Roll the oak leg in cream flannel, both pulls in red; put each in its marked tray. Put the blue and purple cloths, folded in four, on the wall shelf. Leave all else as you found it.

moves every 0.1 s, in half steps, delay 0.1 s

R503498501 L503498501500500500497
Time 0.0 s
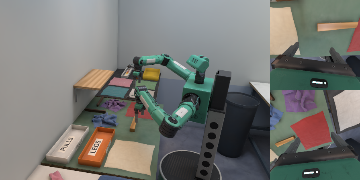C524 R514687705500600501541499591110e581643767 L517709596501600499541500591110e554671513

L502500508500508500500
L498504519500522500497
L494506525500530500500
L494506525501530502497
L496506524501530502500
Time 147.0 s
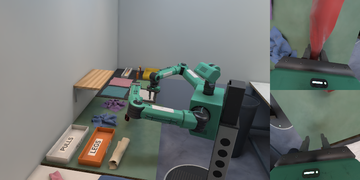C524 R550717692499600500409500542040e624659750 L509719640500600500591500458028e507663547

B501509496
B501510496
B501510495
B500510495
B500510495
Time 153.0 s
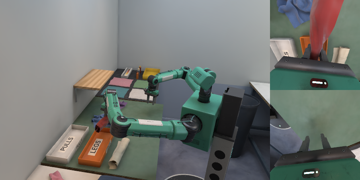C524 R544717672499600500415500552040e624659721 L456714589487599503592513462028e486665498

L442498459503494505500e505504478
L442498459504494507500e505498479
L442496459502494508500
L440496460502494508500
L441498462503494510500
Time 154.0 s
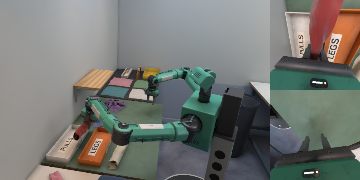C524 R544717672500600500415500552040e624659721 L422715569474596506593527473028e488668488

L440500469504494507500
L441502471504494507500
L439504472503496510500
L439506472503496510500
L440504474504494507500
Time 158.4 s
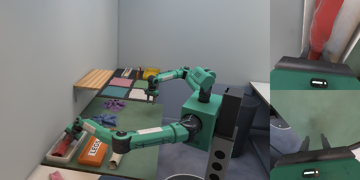C524 R544717672500600500415500552040e624659721 L393736558445583511581556485038e488679486

L506498499498500492512
L508498498497500490500
L508500498496500488503
L508500498498500487500e493494521
L509500500498500487504
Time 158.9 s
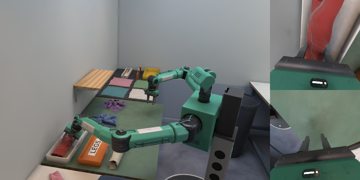C524 R544717672500600500415500552040e624659721 L394737558453588509586548484053e487678489

L508498498496500488500
L510498497497500486503
L508498498497500486500
L509498500498500487504
L509498500498500487500
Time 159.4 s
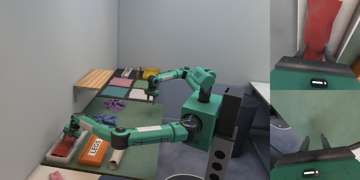C524 R544717672500600500415500552040e624659721 L396737557465593507592536483064e486678493

L508498498497500486503
L508498498496500487500
L508496498496500487503
L508494498497500486500
L509494500497500486500
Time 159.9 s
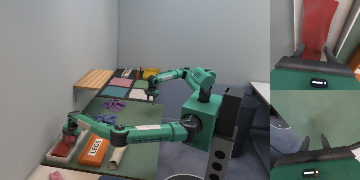C524 R544717672500600500415500552040e624659721 L397737557479598504596522482070e484677499

L506490499497500490500
L504486500500500496503
L505480497
L505476497499500498500
L504474500
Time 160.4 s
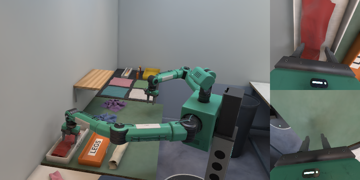C524 R544717672500600500415500552040e624659721 L398734557484599503597516482073e484676501

L505472502499500498500
L506472499499500498500
L508472498499500498503e500484509
L512470496500500496500
L516470497500500496500
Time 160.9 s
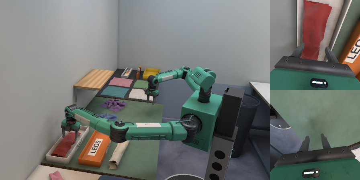C524 R544717672500600500415500552040e624659721 L400726556487599503597513481076e484672502

L526472494498500496500
L534472492498500496500
L540470491500500496500
L540472491500500496500
L526482494
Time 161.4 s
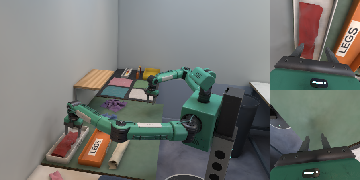C524 R544717672500600500415500552040e624659721 L408718554490600502598510481076e486669494

hold
L503498501
hold
L508498498
L538498490499502498500
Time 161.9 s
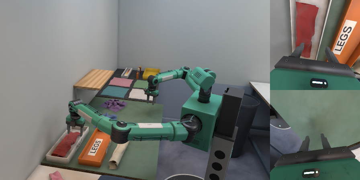C524 R544717672500600500415500552040e624659721 L409718554491600502598509481076e486669493

L570498483e516500446
L583496479501502497500e522496436
L586498480501502497500
L584500481498502496500
L582500482498502496500
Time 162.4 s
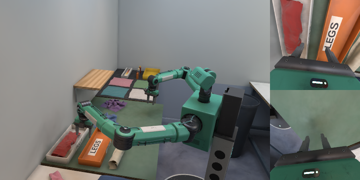C524 R544717672500600500415500552040e624659721 L431718549493600501598507479076e493669476

L584500481500502496500
L585498478500502496503
L585498478500502496500e527502455
L584500481e528500457
L585500483498502496500
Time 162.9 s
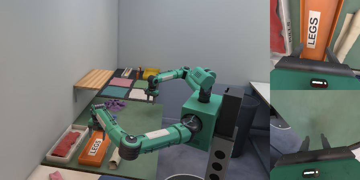C524 R544717672500600500415500552040e624659721 L451718544496600501597505478079e501671462

L584500481498504496500
L586500480500502496500
L586500480500502496500
L586500480498502496500
L578500482498502496500
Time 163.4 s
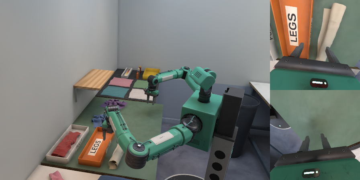C524 R544717672500600500415500552040e624659721 L474719539498600500597502476079e509674451

L548498490
L518498496
hold
hold
hold
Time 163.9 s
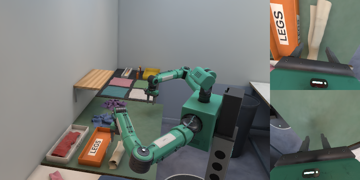C524 R544717672500600500415500552040e624659721 L483719537499600500597500475079e511675449

hold
L503524501500500500503
L501548502500500500505
L500554500
L500548500
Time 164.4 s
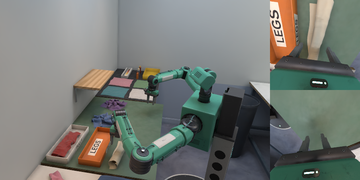C524 R544717672500600500415500552040e624659721 L483728537500600500597500475084e512676449

L502542499
L503536501e500498500
L503530501
L502526499500502500503
L502522499
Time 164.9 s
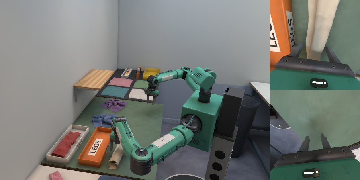C524 R544717672500600500415500552040e624659721 L483739537500600500597500474087e512677448

L501518502
L503516501
L502512499
hold
hold
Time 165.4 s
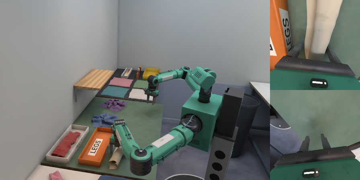C524 R544717672500600500415500552040e624659721 L483742537500600500597500474087e511678449

hold
L503498501500500500496
hold
L504498500500500500497
hold
L502498499501500502496
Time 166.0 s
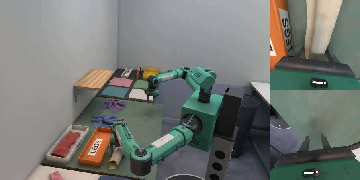C524 R544717672500600500415500552040e624659721 L483742537500600500597500474080e511678449

L502498499
L504498500
hold
L503498501500500500496
hold
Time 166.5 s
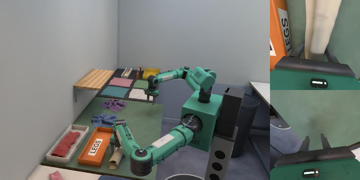C524 R544717672500600500415500552040e624659721 L483742537500600500597500474072e512678448

L504498498500500500496
hold
L504498500500500500496
hold
L503498501500500500497
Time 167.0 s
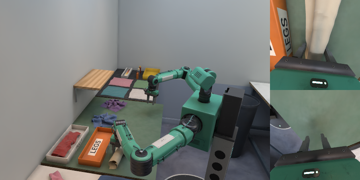C524 R544717672500600500415500552040e624659721 L484742536500600500597500474064e512678448

hold
L502498499500500500496
hold
L504498500500500500497
hold
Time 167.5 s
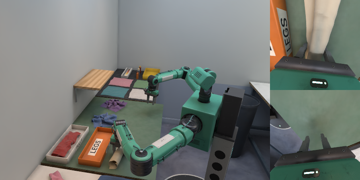C524 R544717672500600500415500552040e624659721 L484742536500600500597500474054e512678448

hold
hold
L502496499500500500496
hold
L503498501500500500497
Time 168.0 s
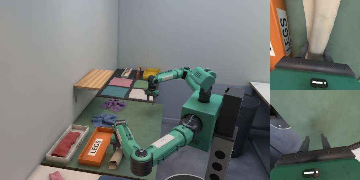C524 R544717672500600500415500552040e624659721 L484742536500600500597500474050e512678448

hold
hold
L502498499
L504498498500500500496
hold
L504498500498500501497
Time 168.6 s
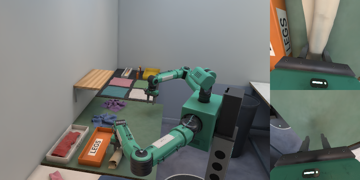C524 R544717672500600500415500552040e624659721 L484742536500600500597500474044e512678448

hold
L503498501500500500496
hold
L504500498500500500496
hold
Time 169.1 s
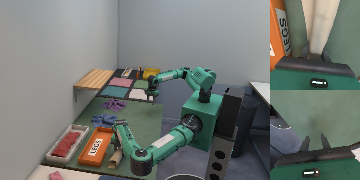C524 R544717672500600500415500552040e624659721 L484742536500600500597500474040e512678448

L504498500500500500496
hold
L502498499500500500505
hold
hold
L503498501
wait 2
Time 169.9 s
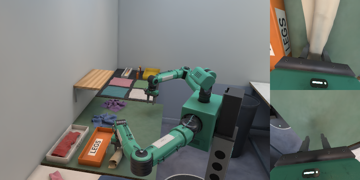C524 R544717672500600500415500552040e624659721 L485742536500600500597500474040e512678448

L502498499
hold
hold
L502500499
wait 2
L502488499
L503476501
L501472502
L501470502
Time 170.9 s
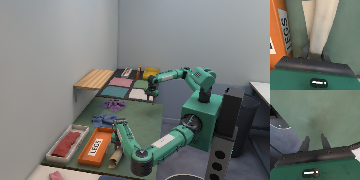C524 R544717672500600500415500552040e624659721 L484738536500600500597500474039e512678448

L499468503
L499468503
L496468504
L491466504
L486462507
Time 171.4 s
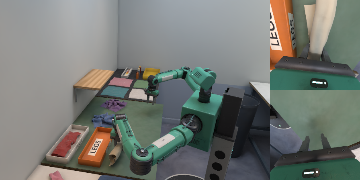C524 R544717672500600500415500552040e624659721 L483730537500600500597500474039e511676449

L480462510
L477464511
L472468511
L470474512
L470480512
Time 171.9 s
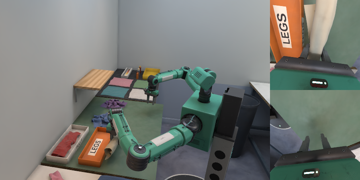C524 R544717672500600500415500552040e624659721 L475722540500600500597500474039e507674453

L468486511501498502500e484486521
L464490513501496502500
L462492514
L459494516500498500500
L457494517500496500500
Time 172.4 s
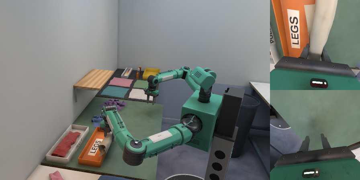C524 R544717672500600500415500552040e624659721 L463720544501600500597499477039e503672459

L457494517501496502500
L458496514
L460496513501498502500
L461500512500496500500
L463504511
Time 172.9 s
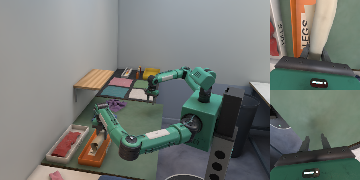C524 R544717672500600500415500552040e624659721 L452720548500600500598500479039e498671467

L462510510499498503500e485494528
L464516509499498503500
L466518508
L469520509500498500500
L480512505
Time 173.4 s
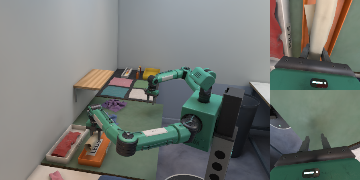C524 R544717672499600500415499552040e624659721 L442725550500600500598500481039e494671473

hold
hold
hold
hold
hold
L504506498
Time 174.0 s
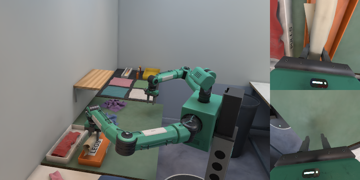C524 R544717672500600500415500552040e624659721 L441726551500600500598500481039e494672474

L506516499
L506518499
L506518499
L508516498
L508514498
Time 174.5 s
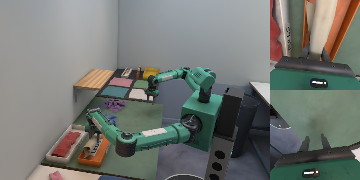C524 R544717672500600500415500552040e624659721 L442731550500600500598500481039e494674473

L510514497
L510514497
L510514497
L512512496
L514512497
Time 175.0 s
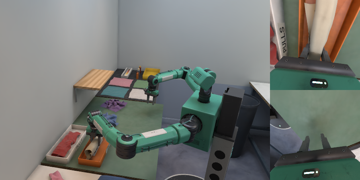C524 R544717672500600500415500552040e624659721 L444735550500600500598500481039e495675471

L514512497
L514510497
L515510499
L517510498
L516508497e504498494
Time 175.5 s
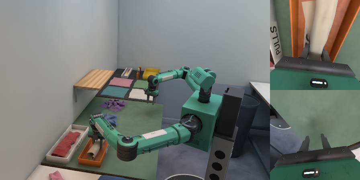C524 R544717672500600500415500552040e624659721 L448740549500600500598500481039e496677469

L513504498e500498500
Le499496503
hold
hold
hold
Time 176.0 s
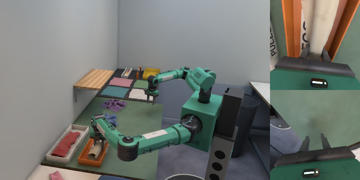C524 R544717672500600500415500552040e624659721 L449740549500600500598500481039e496676469

hold
hold
L500500500500500500510
L500500500500500500506
L500498500500500500519
hold
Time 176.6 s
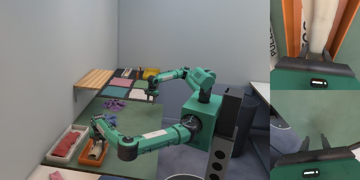C524 R544717672500600500415500552040e624659721 L449741549500600500598500481047e496676469

hold
hold
L503494501
L503482501
L502468499
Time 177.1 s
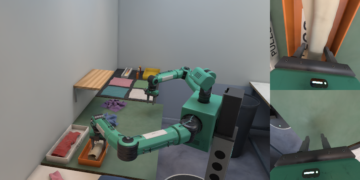C524 R544717672500600500415500552040e624659721 L449739549500600500598500481068e496676469

L502462499
L502460499
L503460501
L503462501
L503462501
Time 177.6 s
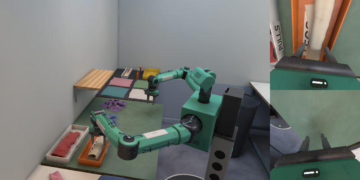C524 R544717672500600500415500552040e624659721 L449730549500600500598500481068e496673469

L502464499
L502478499
hold
hold
L515482530501500502497
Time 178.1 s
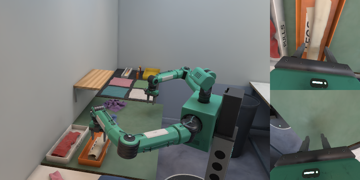C524 R544717672500600500415500552040e624659721 L449724549500600500598500481068e496672469

L526466561501500502496
L529460573500502500497e475478553
L528464571499502498496e477474554
L528470571
L528478571500500500507
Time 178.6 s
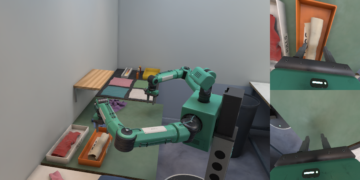C524 R544717672500600500415500552040e624659721 L455716565500600500598500480060e491667481

L526482572
L526484572501500502506
L527486573e484488562
L526488574502500499507e485486565
L526488574e487486569
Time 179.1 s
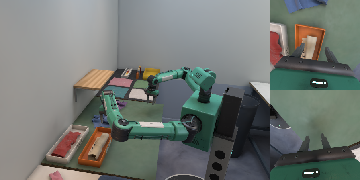C524 R544717672500600500415500552040e624659721 L462712587500600500598500481080e486663498

L524488575500502500506
L523490573
L524492575500500500507
L522492576
L522494576502500499507e501492575
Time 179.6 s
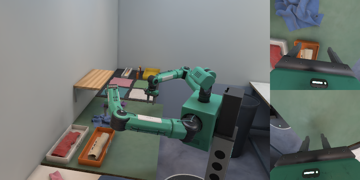C524 R544717672500600500415500552040e624659721 L468710609500600499598500480093e484661518

L522496576
L519496571
L512496543
hold
hold
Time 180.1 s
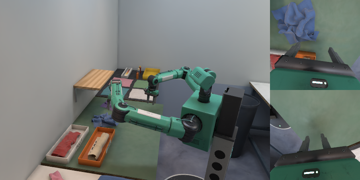C524 R544717673499600500415500552040e624659721 L472709624500600500598500480100e485660531

hold
hold
hold
hold
B500499501
B500498502
